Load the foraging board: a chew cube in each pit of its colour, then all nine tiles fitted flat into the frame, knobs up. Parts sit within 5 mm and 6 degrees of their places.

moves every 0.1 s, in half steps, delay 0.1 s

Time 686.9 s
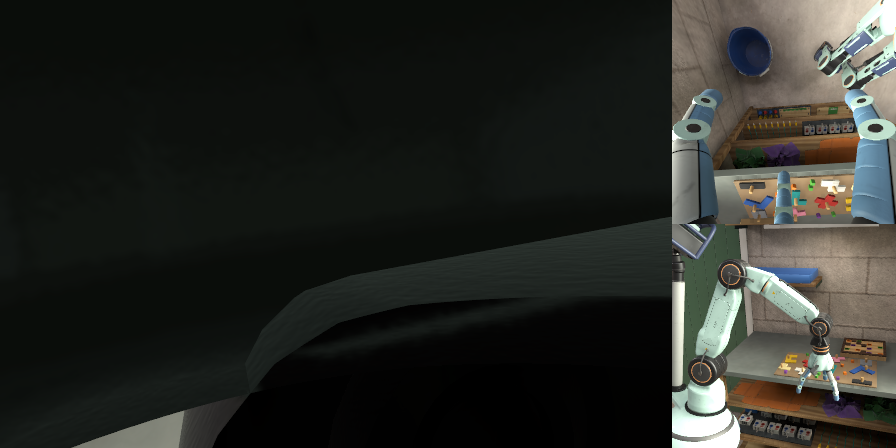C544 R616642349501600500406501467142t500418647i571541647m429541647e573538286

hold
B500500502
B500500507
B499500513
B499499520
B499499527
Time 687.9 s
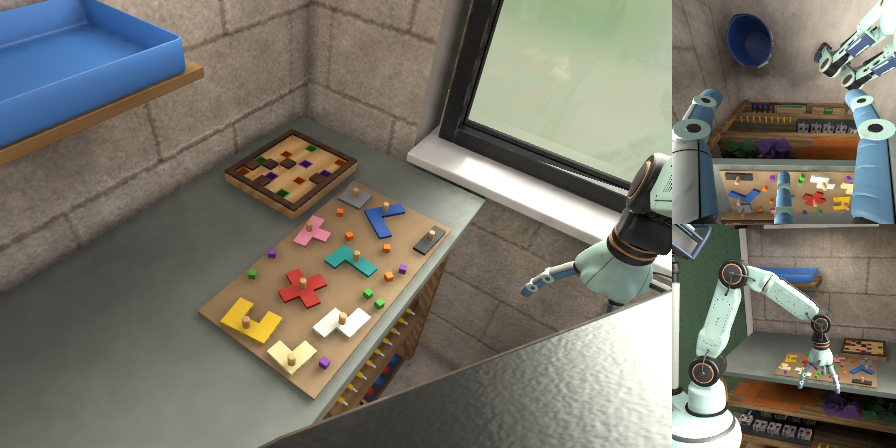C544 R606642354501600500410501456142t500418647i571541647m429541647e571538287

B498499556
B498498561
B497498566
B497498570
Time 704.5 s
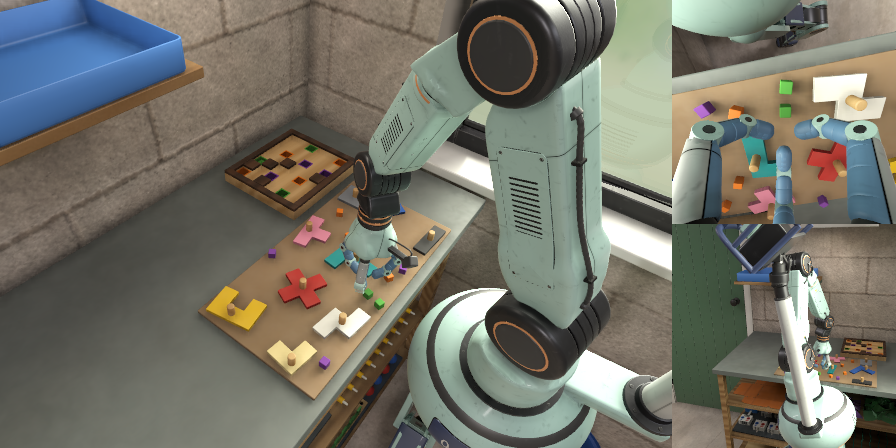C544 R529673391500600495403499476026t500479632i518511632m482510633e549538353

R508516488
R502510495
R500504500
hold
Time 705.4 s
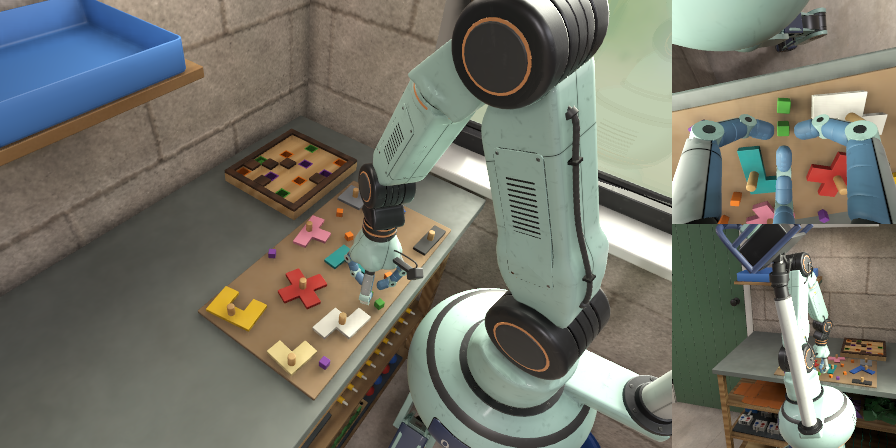C544 R530676389501600494403499476026t500479632i518511632m482510633e548539353

R499516503t500505500i496498500m504498500
Rm504498500
Rt500503501i497498501m503498501
R502500499t500503500i496498500m504498500
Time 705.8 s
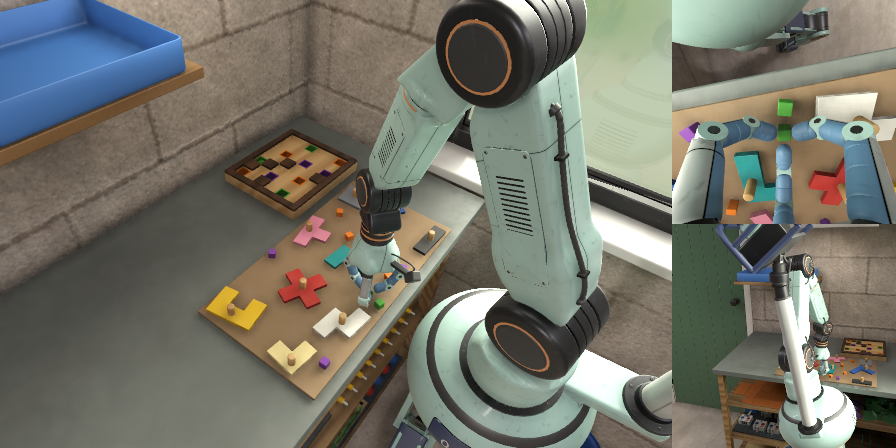C544 R530679389502600494403500476018t500484632i515509632m485509632e545540356

Rt500504500i496497500m504498500
Rt500504500i496497500m504498500
Rt500500499i499499499m501499499
Rt500502498i496497497m504498497
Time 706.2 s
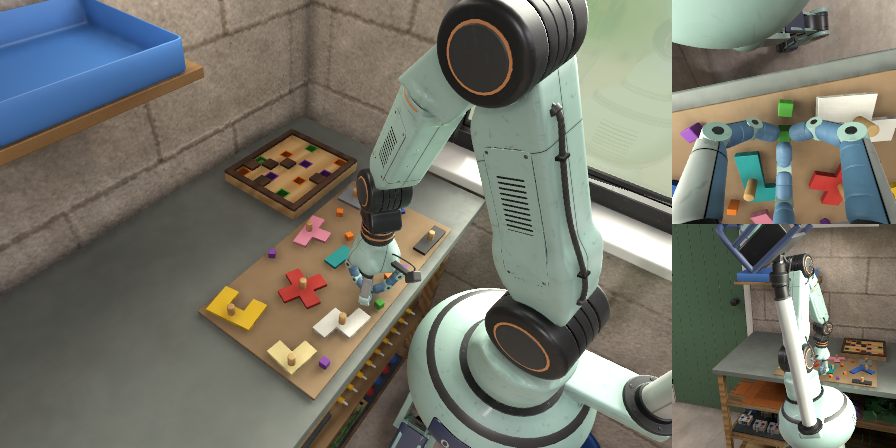C544 R530679389501600494403500476013t500486633i513508633m488507633e546540356

R498500501
R496488501i496498497m503498498
R494476507
R482474526m502498498
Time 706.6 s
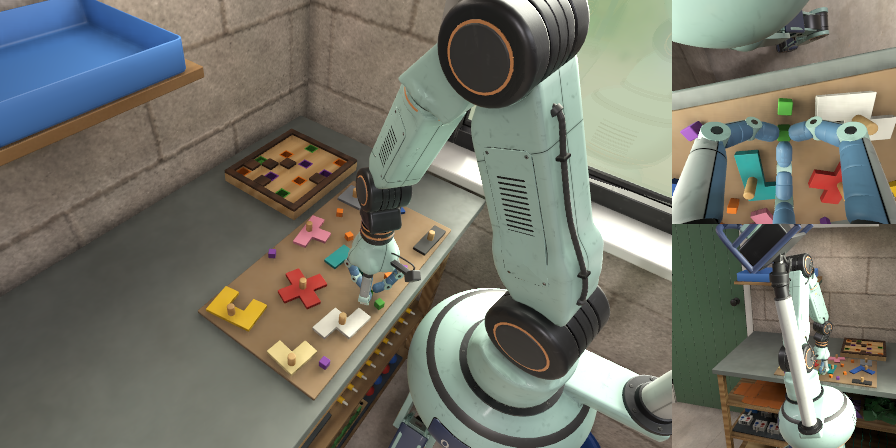C544 R530678390502600494403500476013t500485633i513507633m488507632e546540355

R466476550500498500500
R447480572500494500500
R432482591500492500500
R426486602500492500500
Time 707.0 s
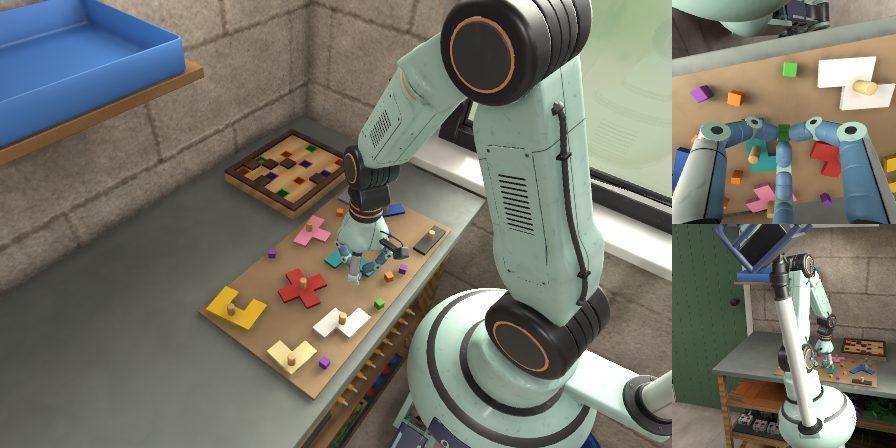C544 R521672402502600494404500473013t500485633i513507633m488507632e544542361

R425488604500492500500
R425488604501490502500
R425490606501490502500
R425494606503490501500
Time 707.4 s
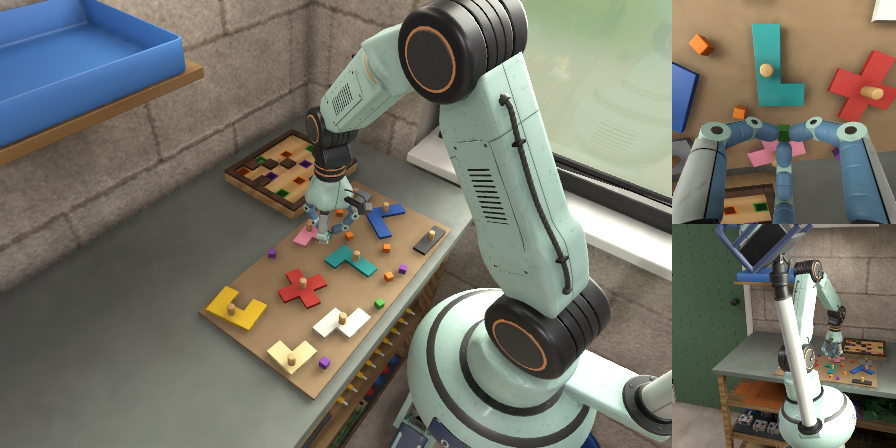C544 R507669422503600493405500467013t500485633i513507633m488507632e538549371

R425498604503490501500
R426500597503492501500
R434502590501494502500
R445506573501494502500
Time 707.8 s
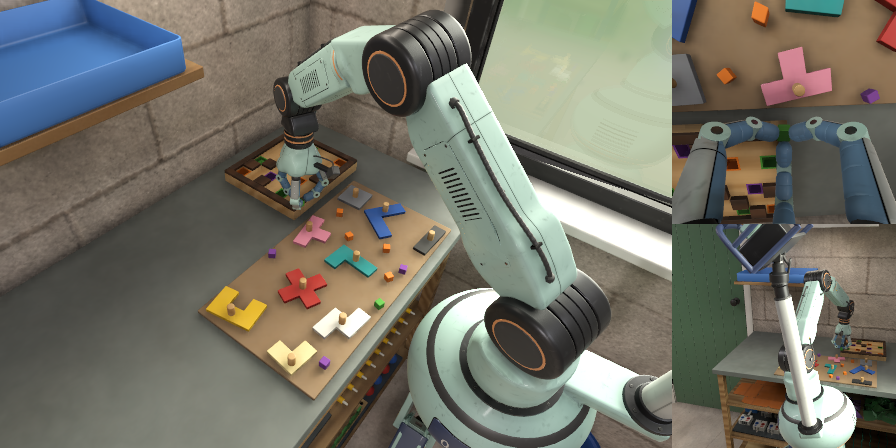C544 R491668445504600494408501461013t500485633i513507633m488507632e530563386

R458512557
R474516534
R488518518
R494514507
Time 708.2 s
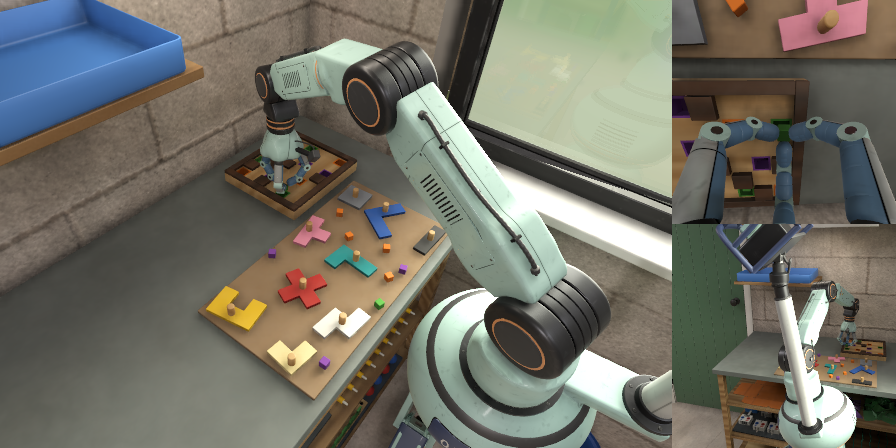C544 R482671458504600494409501458013t500485633i513507633m488507632e525575396

R498508501
hold
R502502499t500503498i496497497m502498500
hold
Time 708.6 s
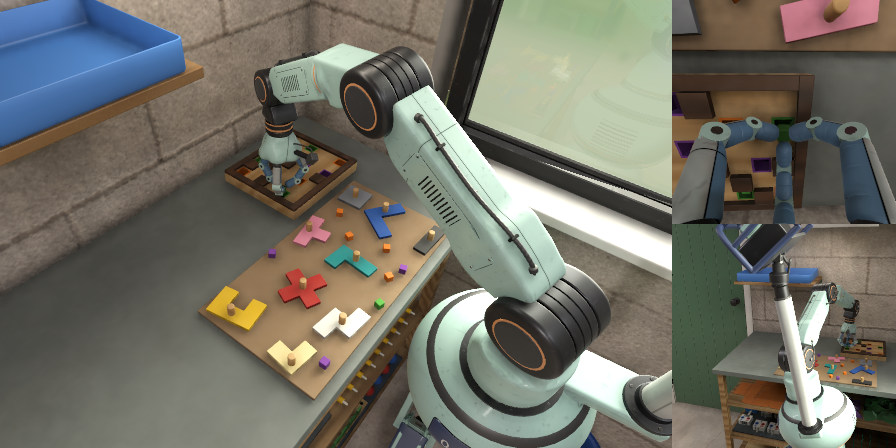C544 R482673459503600494409500458013t500485633i513507633m488507632e525577397

hold
hold
R500504500i497498497m503498497
R501510502
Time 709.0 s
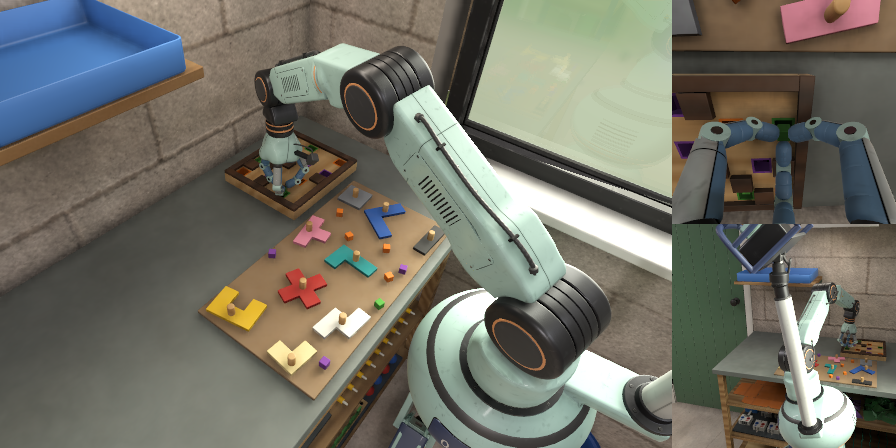C544 R482673459503600494409500458013t500485633i512507632m487507634e525577397

R501514502
R500512500
hold
R500502500
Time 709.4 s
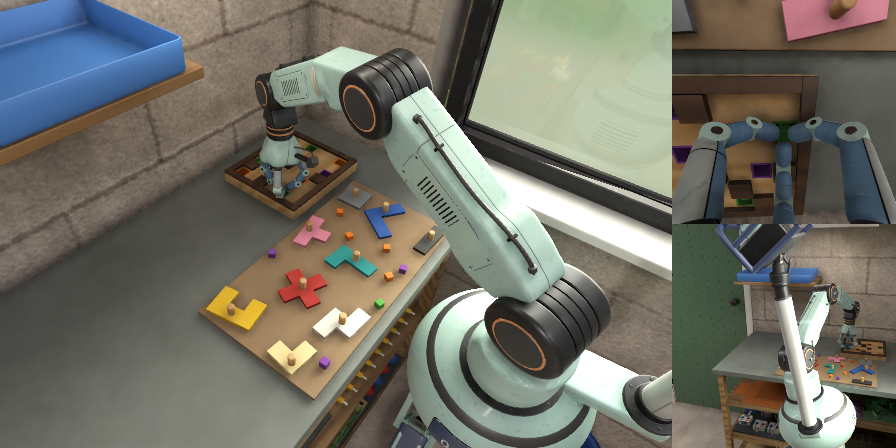C544 R482675459503600494409500459013t500485633i512507632m487507633e525578397

hold
Ri498498498
Rt500502499i498499499
Rt500501500i499499500m501499500
Rt500499500i501501500m499501500
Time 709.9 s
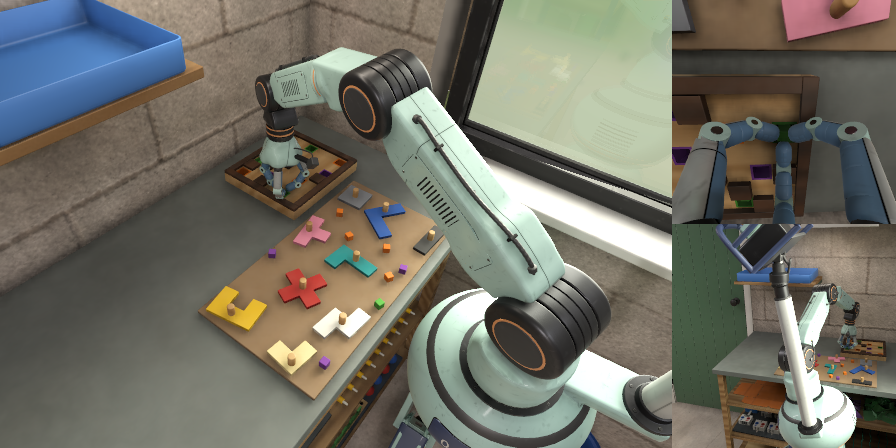C544 R482675459503600494409500458013t500485633i512507632m487507633e525578397

Rt500496500i503502500m497502500
hold
Rm497502500
hold
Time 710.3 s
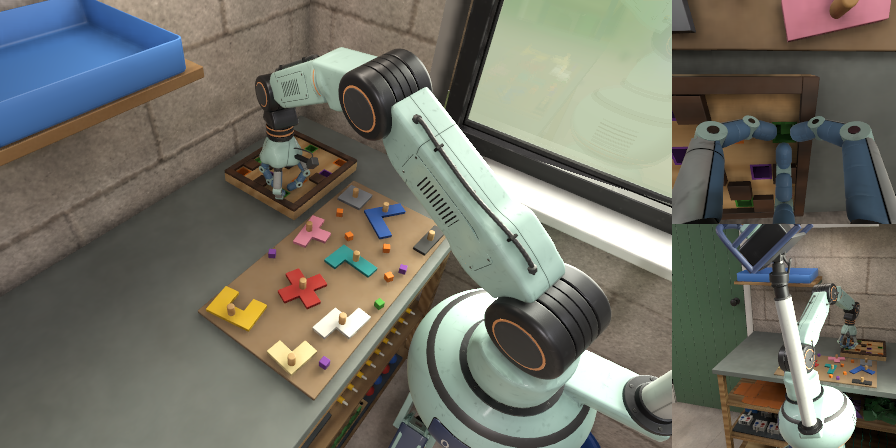C544 R482675459503600494409500458019t500482633i515509632m485508633e525578397

hold
R500498500i501500501
R502488499
R507478495t500497500i503502501m498501500
R524478484501506502500
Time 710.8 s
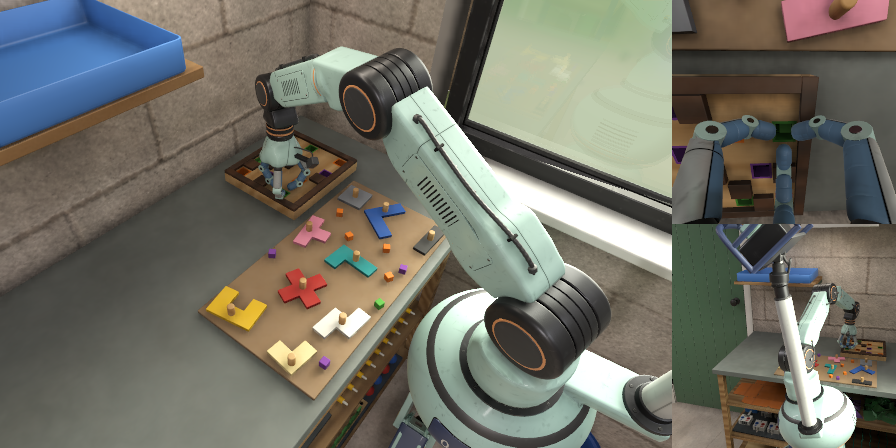C544 R482674459503600494409500458021t500481633i516509633m483509633e525578397

R543482473501516504500t500498500
R566488459500528504500
R584492450500538506500
R590496446498546507500m500500499
